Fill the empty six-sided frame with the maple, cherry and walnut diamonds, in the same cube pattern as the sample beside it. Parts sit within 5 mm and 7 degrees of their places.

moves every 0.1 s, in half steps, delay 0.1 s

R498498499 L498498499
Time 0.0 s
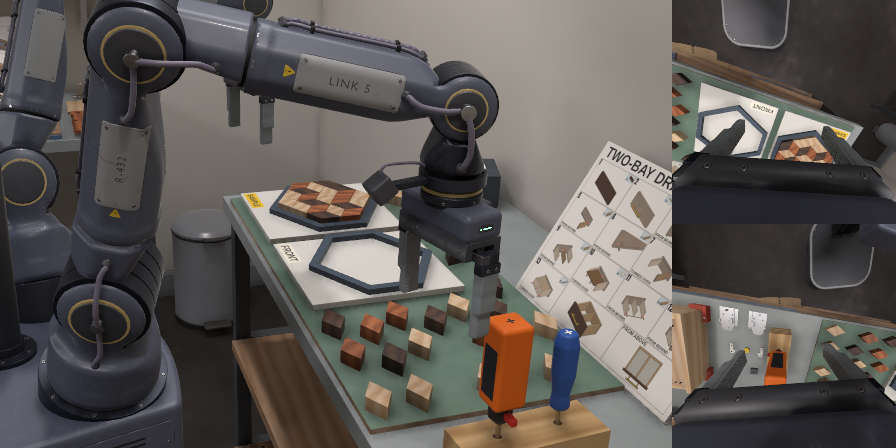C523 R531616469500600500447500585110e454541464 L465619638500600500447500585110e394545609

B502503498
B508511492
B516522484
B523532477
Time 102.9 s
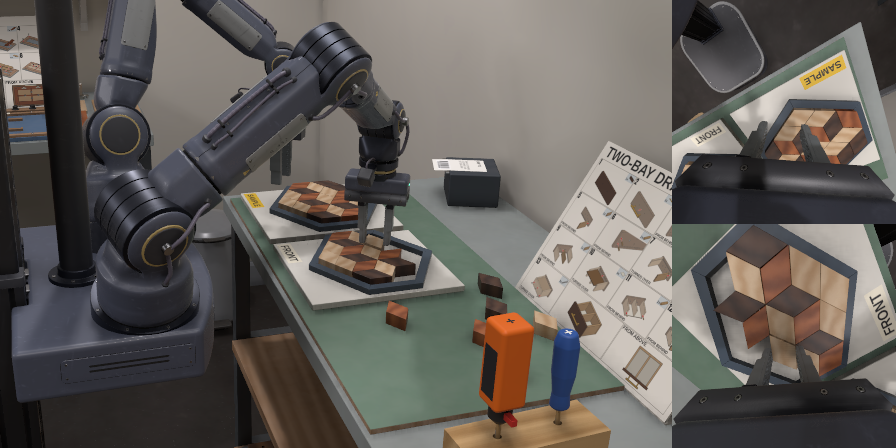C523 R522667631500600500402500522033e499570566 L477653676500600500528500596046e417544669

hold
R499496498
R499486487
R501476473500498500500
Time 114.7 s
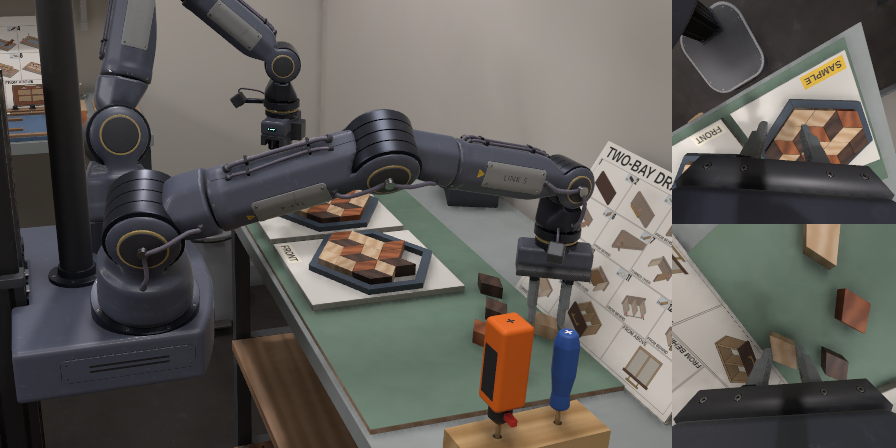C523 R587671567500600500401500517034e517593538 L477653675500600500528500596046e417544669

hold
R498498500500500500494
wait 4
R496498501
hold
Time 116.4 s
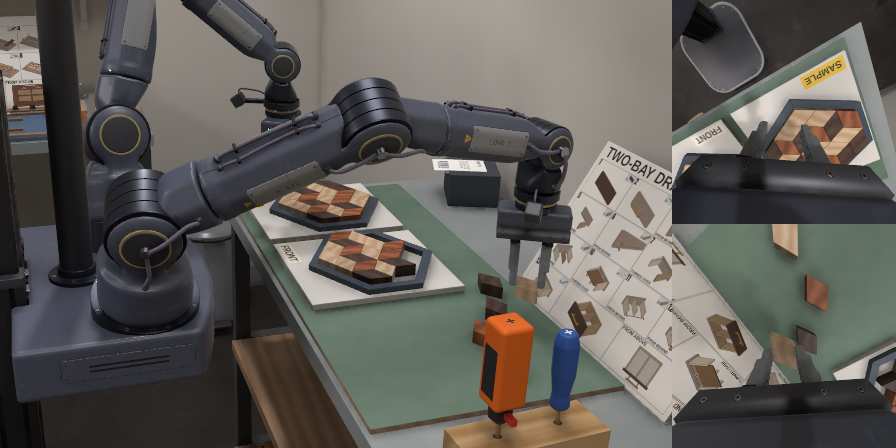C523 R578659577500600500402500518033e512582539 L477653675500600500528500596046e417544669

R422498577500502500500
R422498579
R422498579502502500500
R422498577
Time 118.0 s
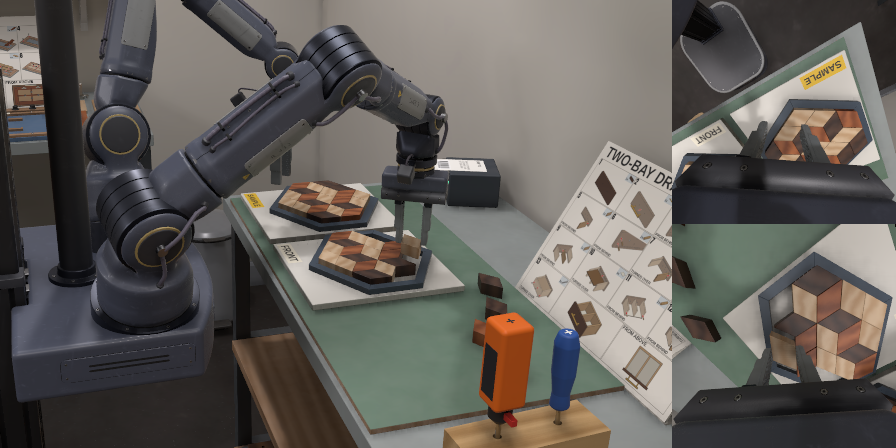C523 R538661618500600500402500521033e502570556 L477653675500600500528500596046e417544669

R497514497
R495518497
R495512497
R495510497
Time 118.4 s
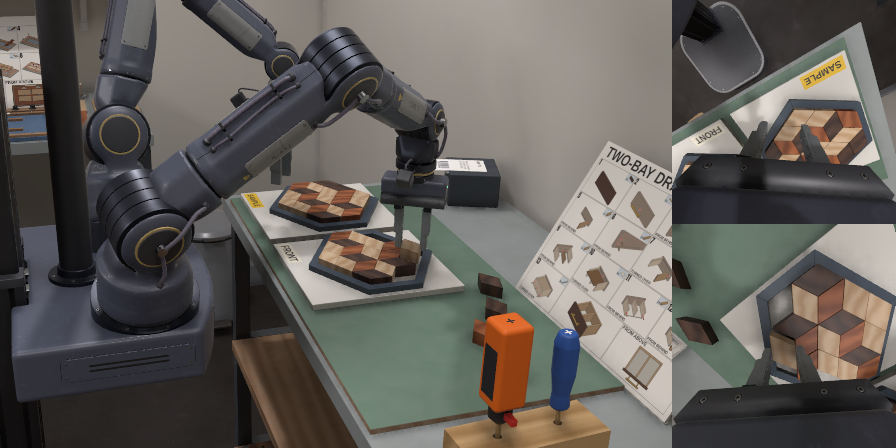C523 R537663618500600500402500521033e502571557 L477653675500600500528500596046e417544669

R497514497
R496514499
R496506499
R496500499
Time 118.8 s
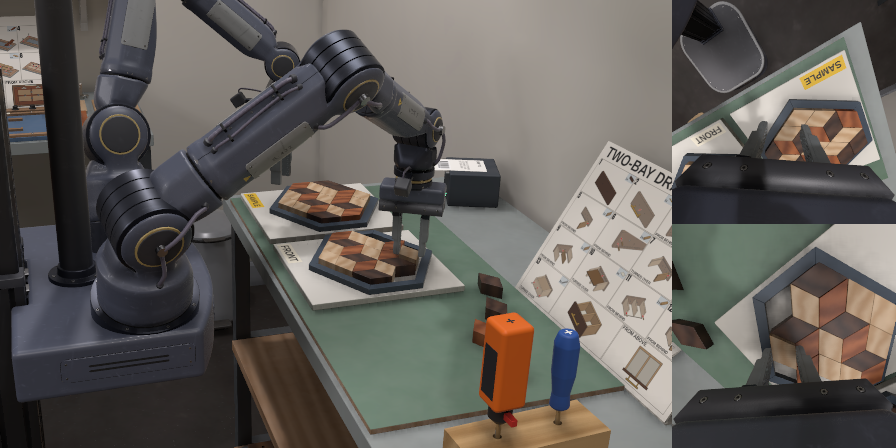C523 R537666618500600500402500522033e503571557 L477653675500600500528500596046e417544669

hold
hold
R496498499500500500513
hold
hold
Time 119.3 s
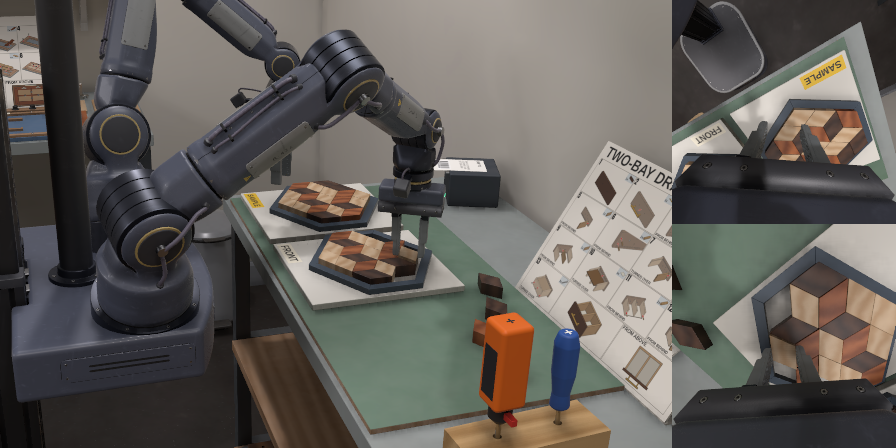C523 R537666618500600500402500522033e503571557 L477653675500600500528500596046e417544669

hold
hold
R499500498
R502492492
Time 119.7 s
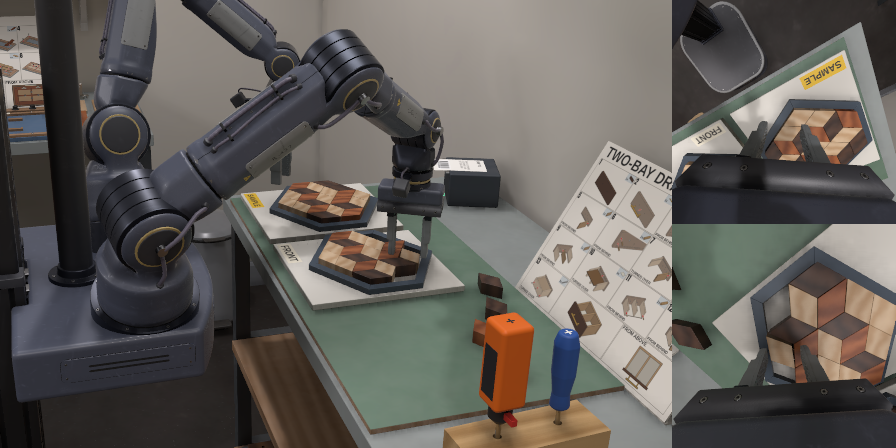C523 R536666618500600500402500521046e503571557 L477653675500600500528500596046e417544669

R507478481
R515474458
R527484428
R537492406
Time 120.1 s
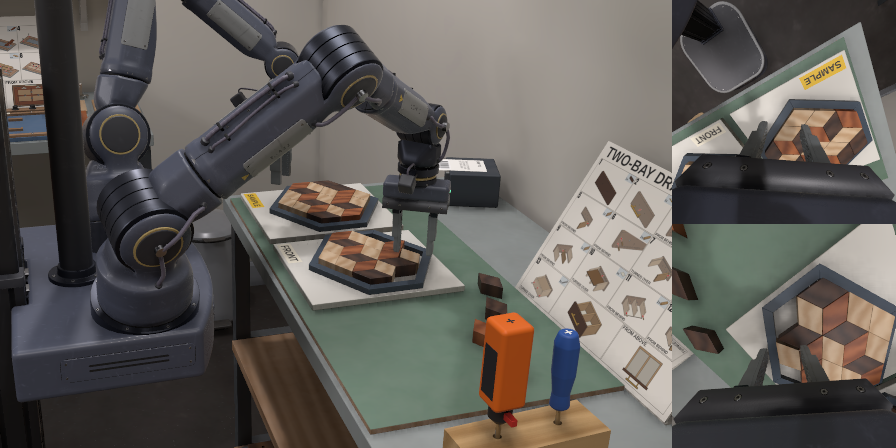C523 R539663612500600500402500521046e502569553 L477653676500600500528500596046e417544669

R541496399
R541498397
R541498399
R541498397
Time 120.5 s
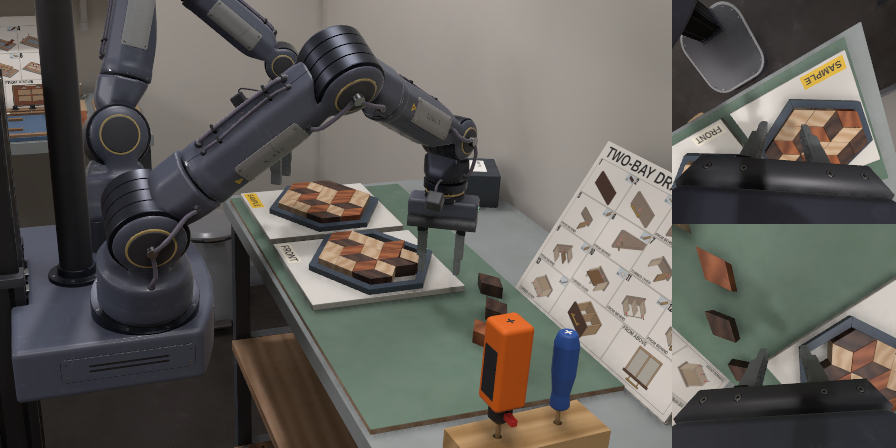C523 R548662590500600500402500522046e502567540 L477653675500600500528500596046e417544669

R541500399
R539504405e503514449
R536508410
R529518429500500500500
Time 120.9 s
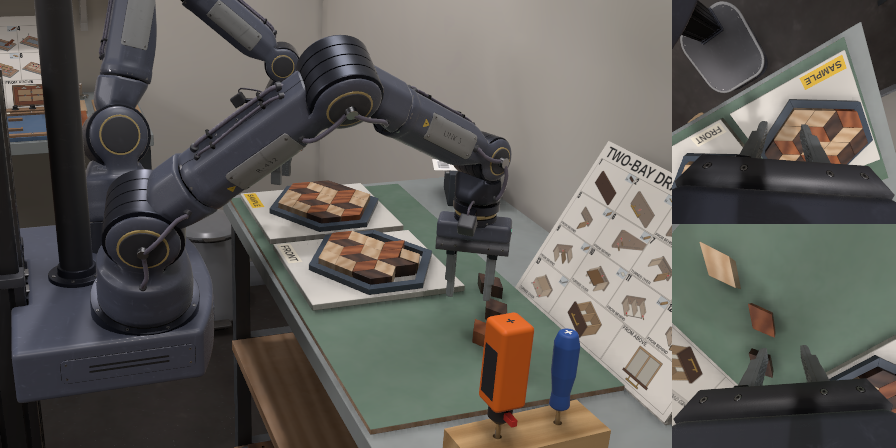C523 R557663568500600500402500522046e502568528 L477653675500600500528500596046e417544669

R519532451
R509532471
R503516488
hold
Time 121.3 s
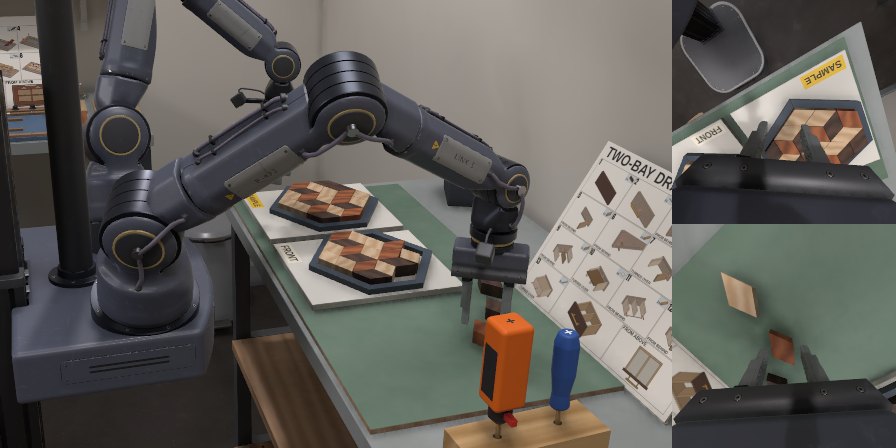C523 R561669559500600500402500521046e503571522 L477653675500600500528500596046e417544669

hold
R498498500
R500504500500500500494
R500512500
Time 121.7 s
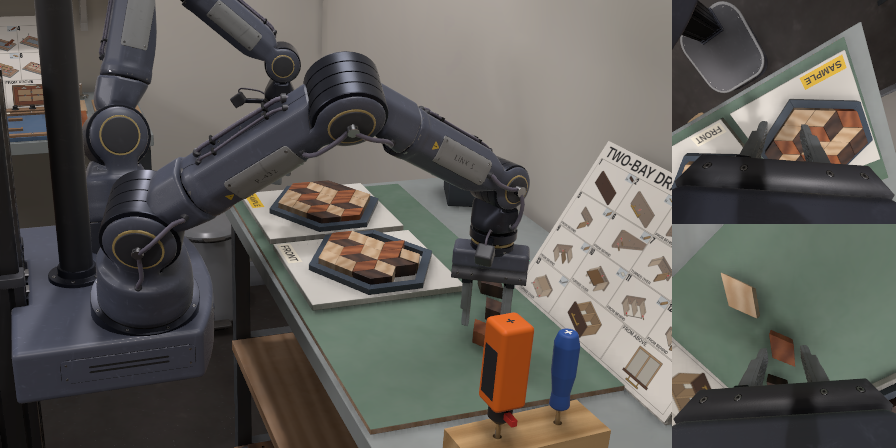C523 R561669559500600500402500521046e503572522 L477653675500600500528500596046e417544669

R500512500500500500494
R498504500
R498500500500500500494
hold
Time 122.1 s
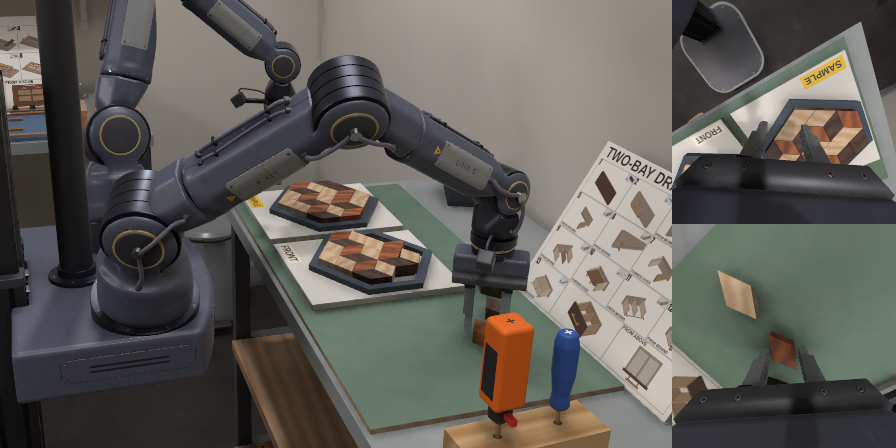C523 R561671559500600500402500521040e504573523 L477653675500600500528500596046e417544669

R498498500500500500494
R498498500500500500494
hold
R498498500500500500494
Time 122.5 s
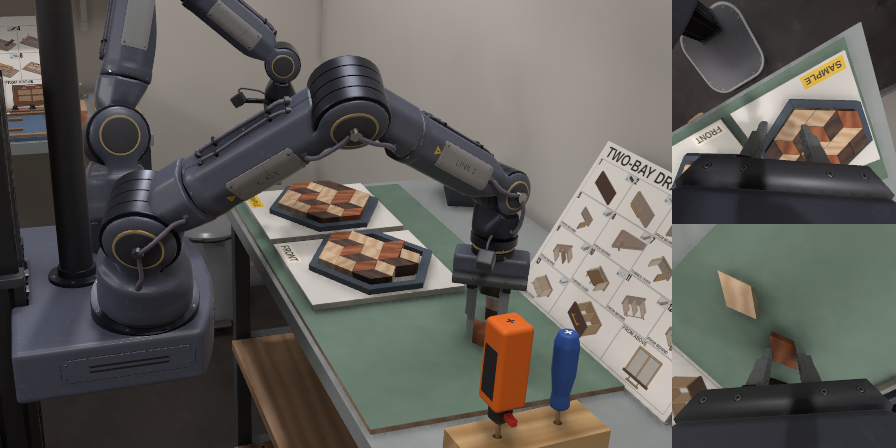C523 R561671559500600500402500521033e504573523 L477653675500600500528500596046e417544669

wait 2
R498472501500502498500
R495448505500506498500
R485440519500518500500
R477448533500528502500
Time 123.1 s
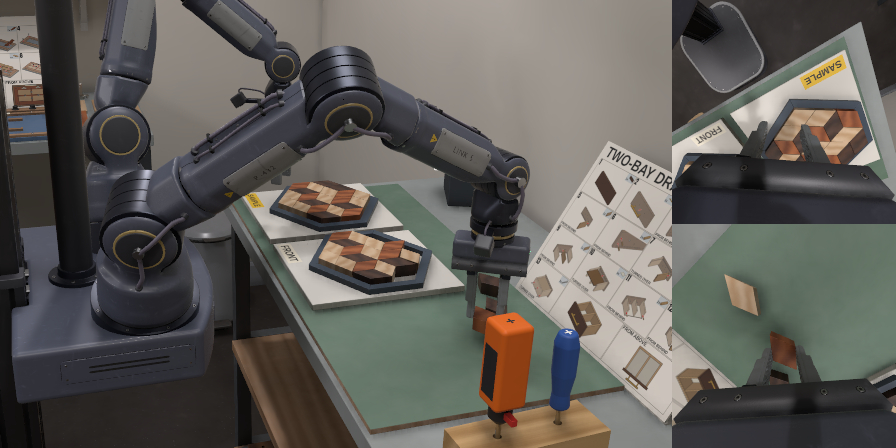C523 R561664560500600500403500525033e502570523 L477653675500600500528500596046e417544669

R470468546500534500500
R466488553500534500500
R462498558500534500500
R463500556500534500500
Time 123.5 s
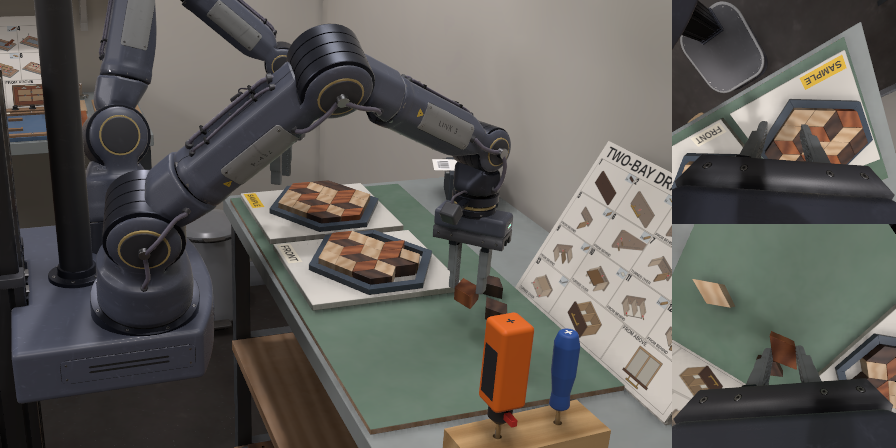C523 R554659571500600500413500549033e499564528 L477653675500600500528500596046e417544669

R460498558500536500500
R463498556500534500500
R463498556500534500500
R463498555500534500500
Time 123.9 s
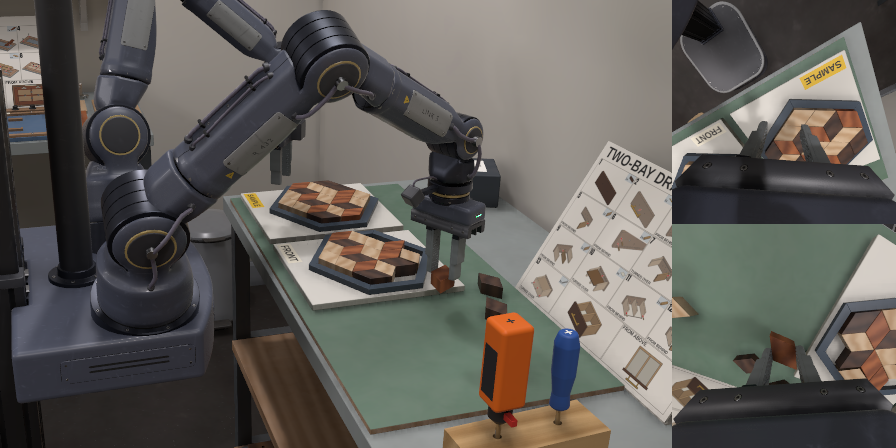C523 R546659584500600500429500570033e497562536 L477653675500600500528500596046e417544669

R463498555502534500500
R463500556502534500500
R466502551500534500500
R470502546500534500500
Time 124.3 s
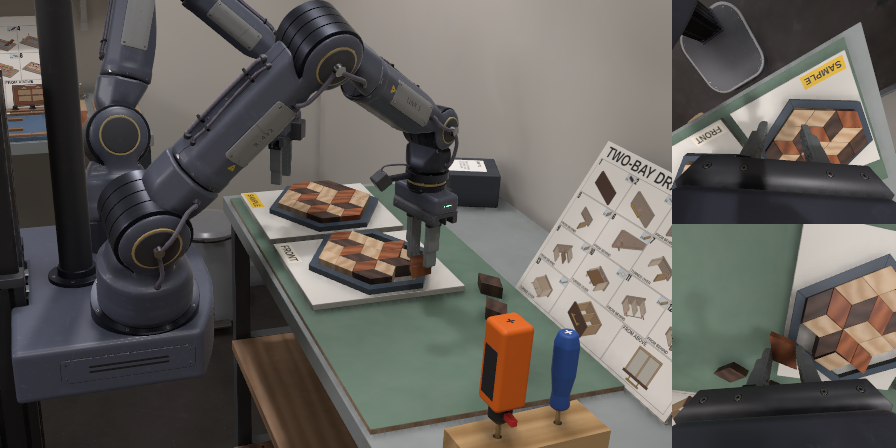C523 R538659596500600500450500586033e495560544 L477653675500600500528500596046e417544669

R477506531500530500500
R484510521500524500500
R494506509500514500500
hold
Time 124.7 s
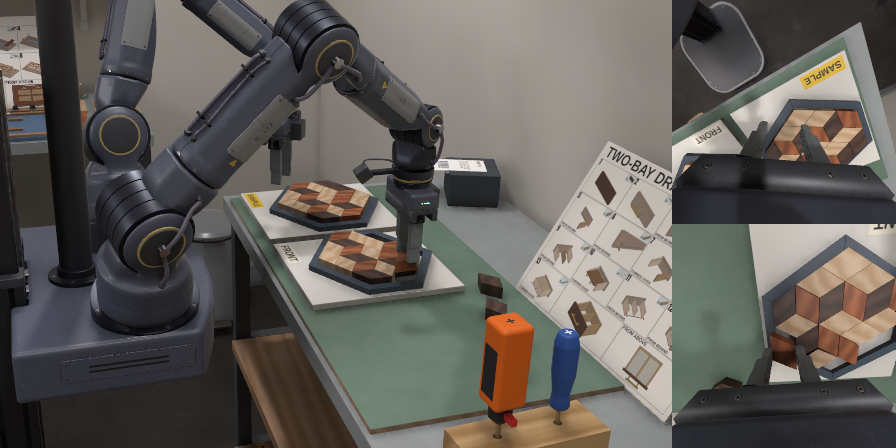C523 R534661603500600500468500595033e494559550 L477653675500600500528500596046e417544669

hold
hold
R498508500e509506496
R496518499
R496518501
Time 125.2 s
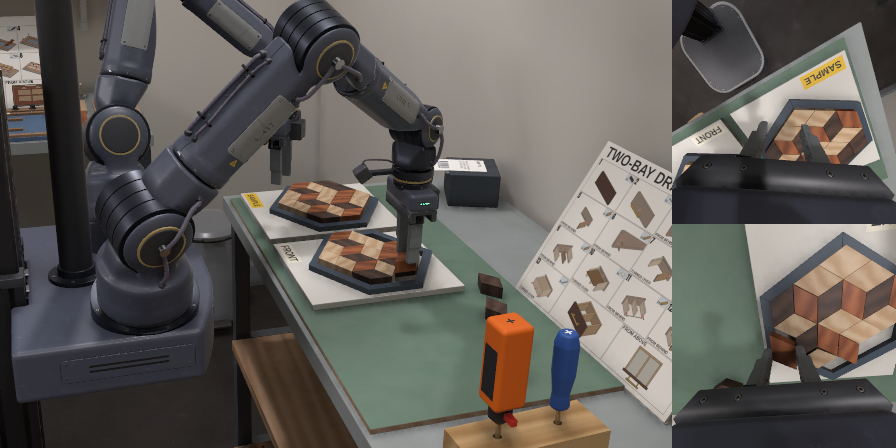C523 R534661603500600500469500595033e494560551 L477653675500600500528500596046e417544669

R495512503502502499500
R495510503
R496514499500500500500
R499512498
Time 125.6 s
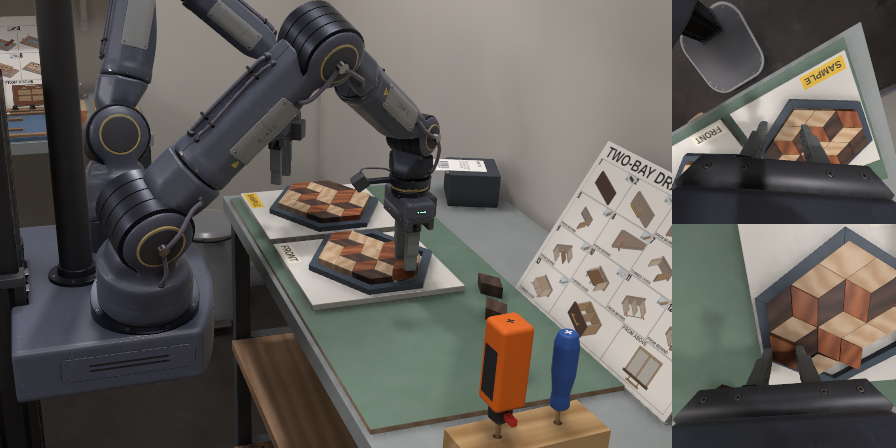C523 R534665603500600501470500595033e495561551 L477653675500600500528500596046e417544669

hold
R499500498
hold
hold
R498498500500500500513
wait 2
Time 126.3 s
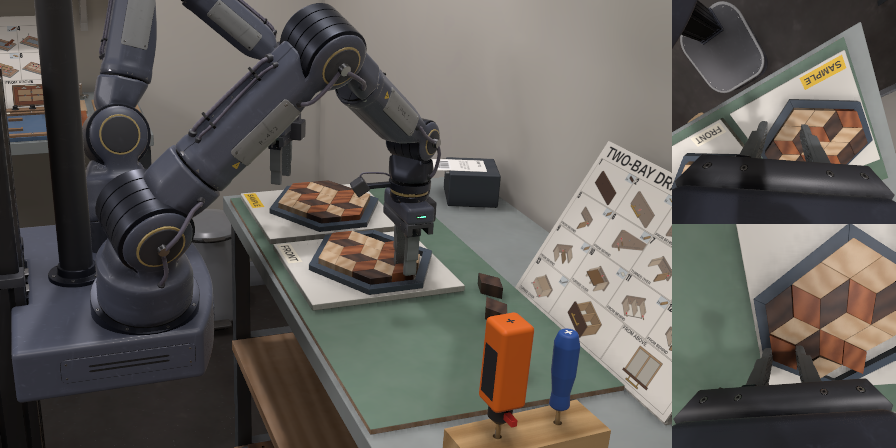C523 R534667603500600500470500595033e496562552 L477653675500600500528500596046e417544669

hold
hold
hold
R502492492500504500500
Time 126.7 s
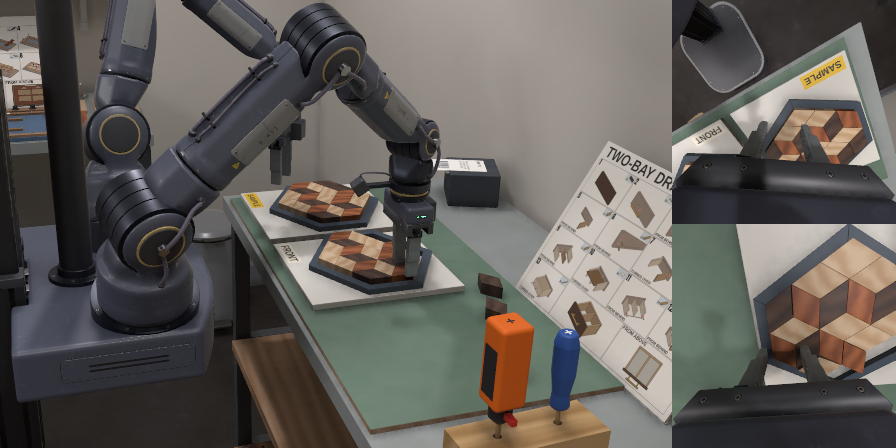C523 R534667603500600500470500595046e496562552 L477653675500600500528500596046e417544669

R506480483500514500500
R518476461500526500500
R534482432500532498500
R544490410500536500500
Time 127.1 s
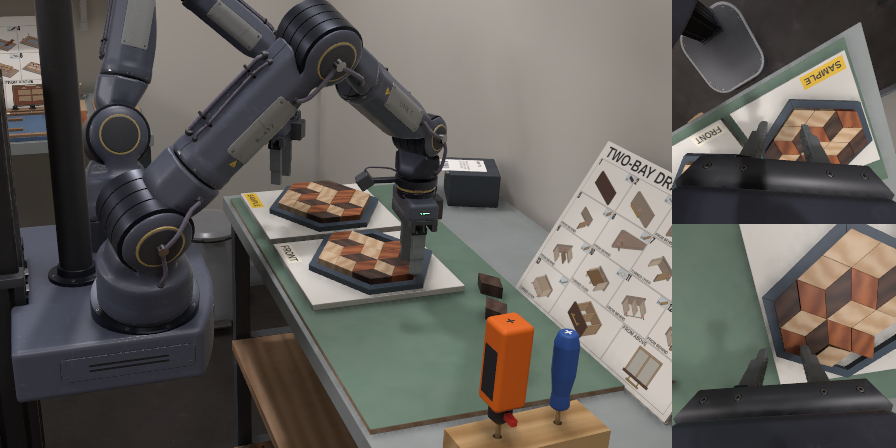C523 R537663597500600500483500599046e495560549 L477653675500600500528500596046e417544669

R547496405500538500500
R550498401500538500500
R547500405500536500500
R548498403500536500500
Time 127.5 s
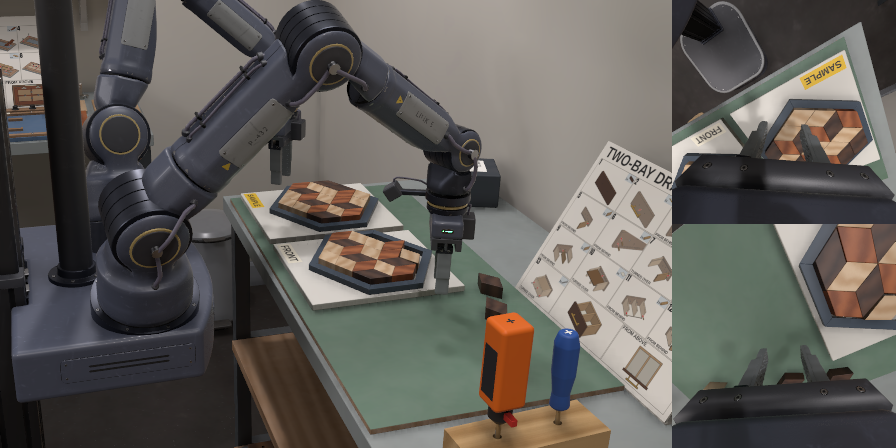C523 R548662577500600500511500599046e495559540 L477653675500600500528500596046e417544669

R548498403500538500500
R550498403500538500500
R550500403498538500500
R546504409498536500500
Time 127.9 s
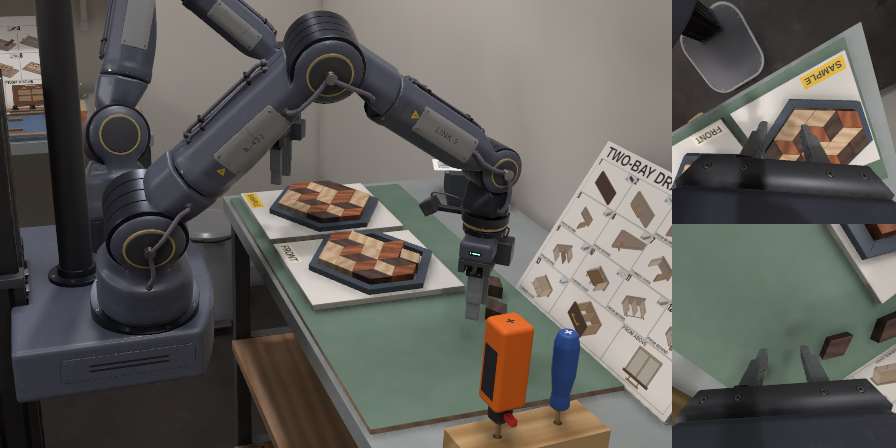C523 R559662555500600500539500592046e496561533 L477653675500600500528500596046e417544669

R540508417500536498500
R532520432500534498500
R523534452500530500500
R513532474500520500500
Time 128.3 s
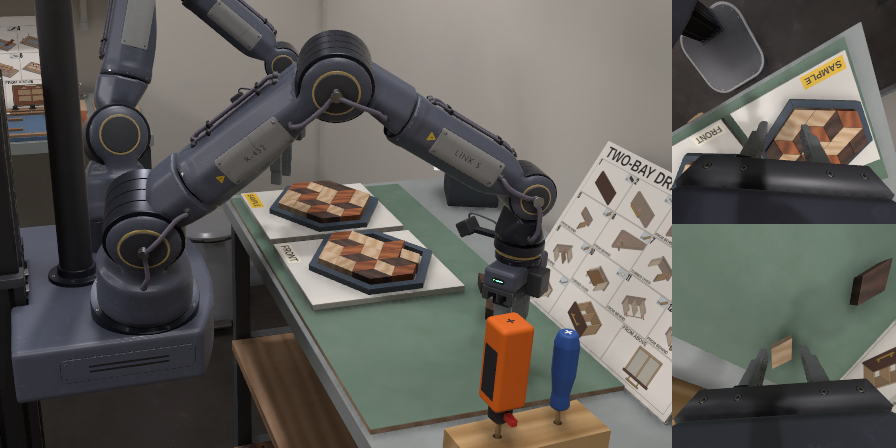C523 R567666539500600500562500578046e500566528 L477653675500600500528500596046e417544669

R503516488498510500500
hold
hold
hold
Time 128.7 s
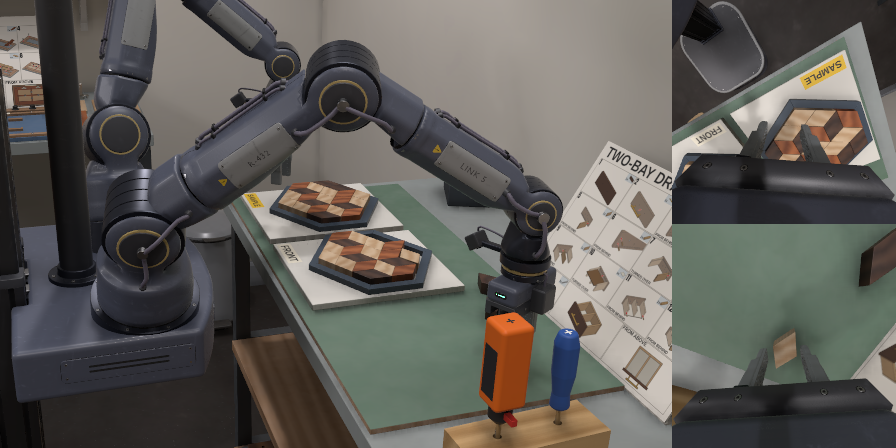C523 R568669536500600500567500574046e503569528 L477653675500600500528500596046e417544669

hold
R500506502502500500494
R500512502
R500510500500500498494
hold
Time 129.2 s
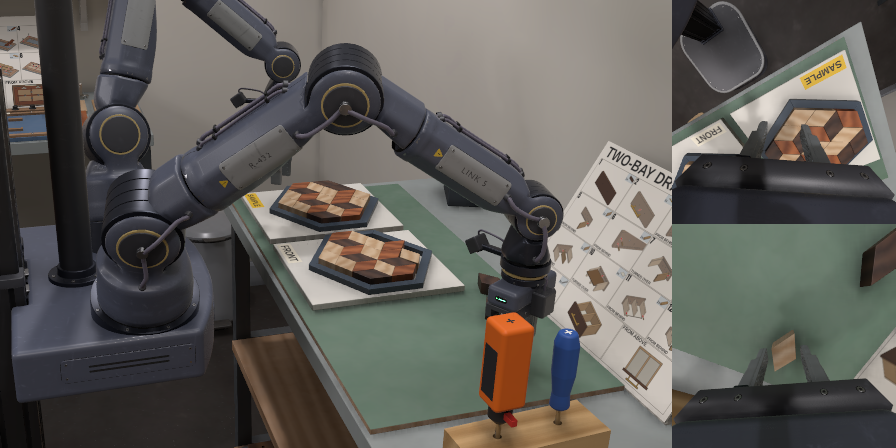C523 R569671537500600500567500574041e503570528 L477653675500600500528500596046e417544669

R498498500500500500494
hold
R498498500500500500494
hold
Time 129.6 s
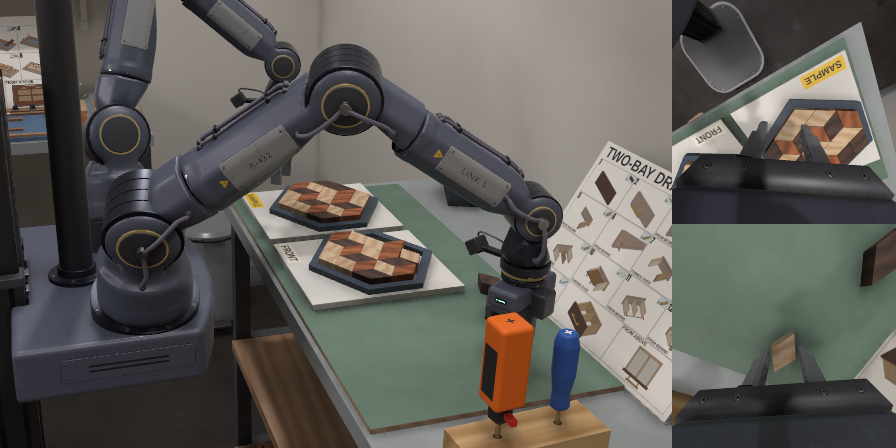C523 R569671537500600500567500574035e503570528 L477653675500600500528500596046e417544669

R498498500500500500494
hold
R498498500500500500494
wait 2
R498472501e491492494
